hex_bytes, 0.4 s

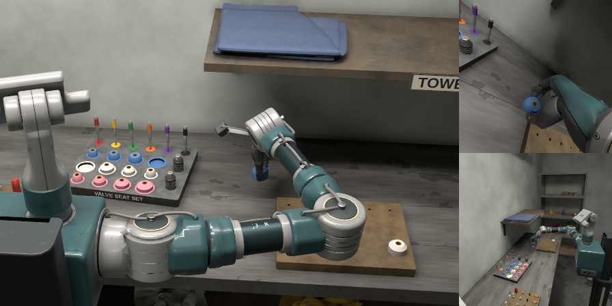R 96 961 1352, 1 100 3, 14 -4 99, 35, tips 15 21 124, 24 71 126, 6 70 125, -10 43 56, -22 42 51. Base. Camera 1058, 1 56 83, 100 -2 0

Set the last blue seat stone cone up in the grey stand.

C6D9637BE80280A6BFCD48028527E47FE7D97FA8007E37F9800800800800800800800800800
